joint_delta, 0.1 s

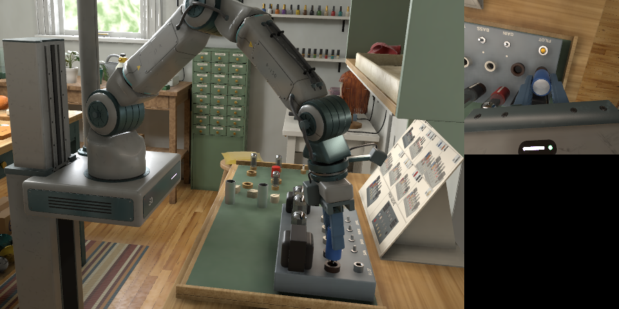R joints 21 44 -16 84 24 49 -64, 602 -297 116, 17 4 -98, 28 -96 1, 28. Torso joints 568. Base. Camera 545 -1118 496, -16 95 -28, 98 17 4

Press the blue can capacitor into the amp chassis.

R502508504503503489497472 B500500500
